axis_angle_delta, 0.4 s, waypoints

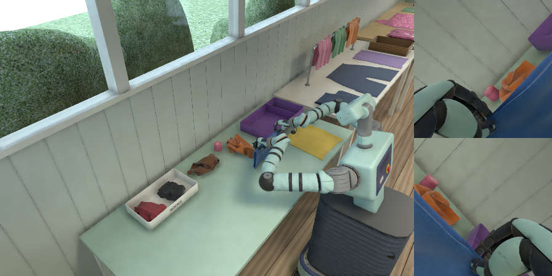R 603 -122 133, 34 0 -94, 94 0 34, 4, tips 14 36 102, 17 52 105, 3 52 105. L 601 101 132, 34 -1 -94, -94 0 -34, 4, tips 14 -36 102, 18 -52 105, 4 -52 104. Base. Camera -132 1334 1267, 55 -59 -59, -76 -65 -5

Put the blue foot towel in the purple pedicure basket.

right position: -9.3 -0.1 -7.3; rotation: 0.04 1.00 0.01 1.3; gripper: 0.0; thumb: 0.1 1.0 -0.4; index: 0.0 -1.1 -0.4; middle: 0.0 -0.5 -0.2
left position: -9.2 0.0 -7.3; rotation: 0.29 0.96 0.00 0.9; gripper: 0.0; thumb: 0.0 -1.0 -0.4; index: 0.0 0.9 -0.3; middle: 0.0 0.3 -0.1
base: 0.0 0.0 0.0
